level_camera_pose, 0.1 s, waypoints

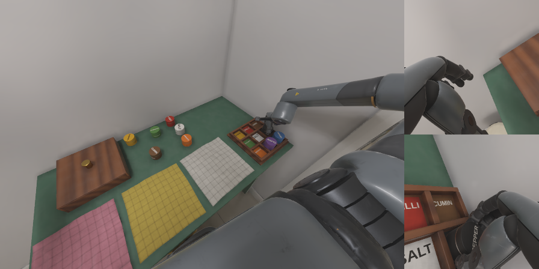R 358 530 511, 14 99 0, 28 -5 96, 45, tips 17 15 123, 26 77 125, 6 76 124, -14 43 57. L -555 319 64, 1 100 0, 66 0 -75, 96, tips 17 13 122, 29 -106 123, 6 -107 125, -18 -107 121. Base. Head -26 49. Camera 1378, 0 75 66, 100 0 0
R589633378514599500528495596045t500500500i500500500m500500500r500500500 L361580266501600500566500425096t500500500i500500500m500500500r500500500 B500500500 E500500

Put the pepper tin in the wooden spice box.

R589633378515599500527495596058t500492500i501509500m500509500r500499502 B500500499 E503500
